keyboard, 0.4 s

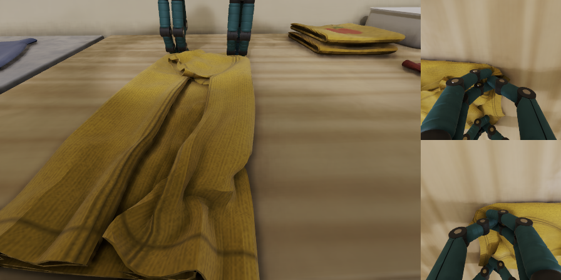R 54 101 401, -1 100 1, -11 1 -99, 0, tips 0 3 139, 12 0 142, -12 2 143. L -65 98 418, 0 100 0, 11 0 99, 0, tips 0 2 140, 12 -6 144, -12 0 142. Base. Head 0 40. Camera 895, 0 64 77, 100 0 0

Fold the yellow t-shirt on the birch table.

R> r3 thumb 0 3 -1 index 0 -4 -1 middle 0 -3 -1 L> a1 r4 s1
